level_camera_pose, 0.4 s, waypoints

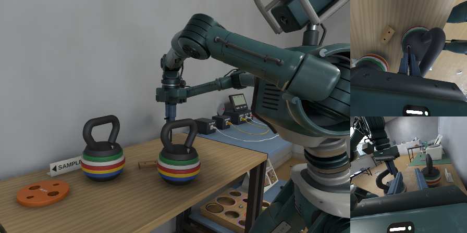R -45 148 1090, -36 1 -93, -93 0 36, 34. L -10 202 912, 2 100 -1, 73 -2 -69, 6. Base. Camera 412, 1 20 98, 100 -3 0
R489537522464501407407500536034 L497551478502600499573498431006 B500500500

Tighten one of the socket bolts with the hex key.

R489537522465501406406500535034 L498551478502600499593497463000
